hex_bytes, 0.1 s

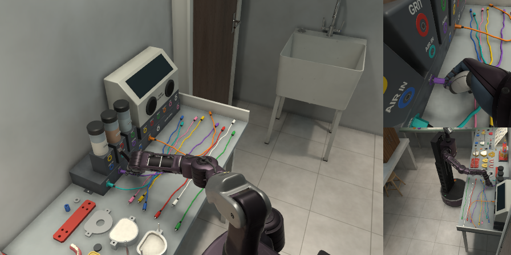R -268 973 926, -64 76 3, 44 34 83, 0, tips 8 40 102, 12 54 107, 6 38 53, -9 36 47, -18 35 43. Base. Camera 1012, 0 62 79, 100 0 0

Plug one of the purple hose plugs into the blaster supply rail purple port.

8077E57FB800800800FEC8008008008027E97EB800800800800800800800800800800800800
